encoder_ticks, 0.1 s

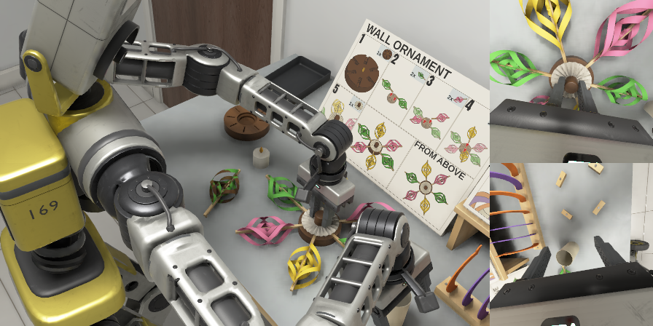R joints 90 93 -96 122 -111 77 -65, 373 -437 134, 28 -18 -94, -96 -14 -25, 84. L joints 76 -17 -93 53 -101 83 -101, 432 -148 45, 0 0 -100, -13 99 0, 25. Torso joints 385. Base. Camera -127 -742 974, 38 61 -70, 85 -53 0
3074,3104,957,3433,790,2920,1313,84,2917,1855,990,2649,902,2990,893,25,385,0,0,2048

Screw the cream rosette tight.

3074,3103,957,3431,790,2920,1312,84,2921,1853,972,2643,917,2978,583,0,384,0,0,2048
